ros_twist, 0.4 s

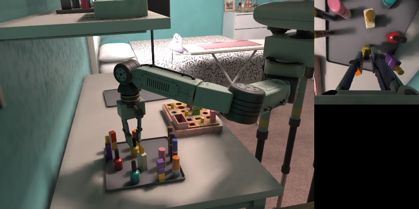R 763 -175 877, 0 0 -100, 100 -7 0, 23. Base. Camera 1073 562 1344, -45 -80 -39, -86 50 -4

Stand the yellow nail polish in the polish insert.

twist: {linear: {x: -0.002, y: -0.001, z: -0.003}, angular: {x: 0.00, y: 0.00, z: 0.00}}
gripper: {position: 0.007}
cmd_vel: {linear: {x: 0.000, y: 0.000}, angular: {z: 0.000}}
